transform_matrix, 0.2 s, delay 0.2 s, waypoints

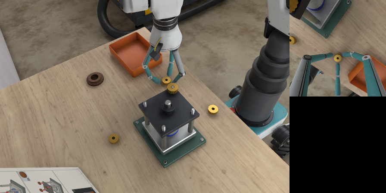R 470 -56 18, -1 0 -100, 15 -99 0, 38, tips 0 -26 200, 22 12 200, -22 13 199. Camera 750 373 594, -26 -56 -79, -86 51 -8
matrix: 0.989 0.146 -0.006 0.470 0.146 -0.989 0.003 -0.056 -0.006 -0.004 -1.000 0.018; gripper: 0.038; thumb: 0.000 -0.026 0.200; index: 0.022 0.012 0.200; middle: -0.022 0.013 0.199

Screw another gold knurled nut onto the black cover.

matrix: 0.989 0.145 -0.005 0.470 0.145 -0.989 0.004 -0.056 -0.004 -0.005 -1.000 0.012; gripper: 0.037; thumb: 0.000 -0.025 0.200; index: 0.022 0.013 0.200
